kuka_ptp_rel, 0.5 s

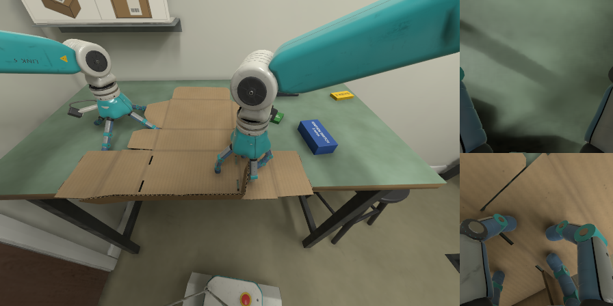R joints 73 9 -98 69 78 -62 -117, 407 5 814, 1 0 -100, -96 -28 -1, 51, tips 0 -38 122, 23 0 119, 0 27 120, -71 0 121. L joints 45 43 -59 58 -111 69 108, 510 379 792, 0 0 -100, 4 100 0, 126, tips 0 105 99, 104 0 101, 0 -105 99, -104 0 100. Torso joints 549. Base. Head 8 48. Camera 153 12 1142, 66 9 -74, 14 -99 0

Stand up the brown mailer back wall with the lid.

R: PTP_REL {A1 -0.68, A2 0.85, A3 0.45, A4 0.42, A5 0.06, A6 1.24, A7 -1.00}
R: GRIP(82.0)
R: SET_thumb({thumb_x 0.0, thumb_y -24.9, thumb_z 4.3})
R: SET_index({index_x 34.9, index_y 0.0, index_z 9.0})
R: SET_middle({middle_x 0.0, middle_y 35.3, middle_z 9.7})
R: SET_ring({ring_x -8.2, ring_y 0.0, ring_z -1.4})
L: PTP_REL {A1 0.04, A2 -0.08, A3 -0.01, A4 -0.13, A5 0.00, A6 0.01, A7 -0.05}
L: SET_index({index_x 1.0, index_y 0.0, index_z -1.3})
L: SET_middle({middle_x 0.0, middle_y -0.5, middle_z -1.4})
